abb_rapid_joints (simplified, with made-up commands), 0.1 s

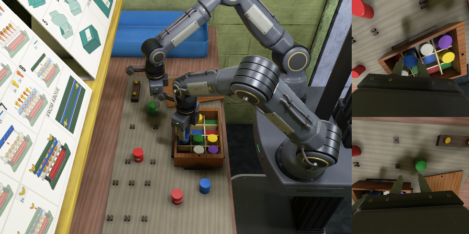R joints -8 47 8 79 -29 62 21, 549 -111 119, 0 0 -100, 14 -99 0, 41. L joints -17 44 12 100 -34 52 21, 440 31 96, 0 0 -100, -50 -87 0, 35. Torso joints 509. Base. Camera 453 840 1050, 2 -68 -73, -100 -2 0
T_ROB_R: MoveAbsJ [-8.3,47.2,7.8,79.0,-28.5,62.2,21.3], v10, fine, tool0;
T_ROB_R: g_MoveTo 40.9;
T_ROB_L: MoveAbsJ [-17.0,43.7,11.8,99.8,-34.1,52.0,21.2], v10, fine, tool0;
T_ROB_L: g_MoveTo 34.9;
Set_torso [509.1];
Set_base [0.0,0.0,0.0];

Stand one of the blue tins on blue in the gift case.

T_ROB_L: MoveAbsJ [-17.0,46.4,10.4,100.5,-35.6,48.4,22.4], v200, fine, tool0;
T_ROB_L: g_MoveTo 0.9;
Set_base [0.0,-0.1,0.0];
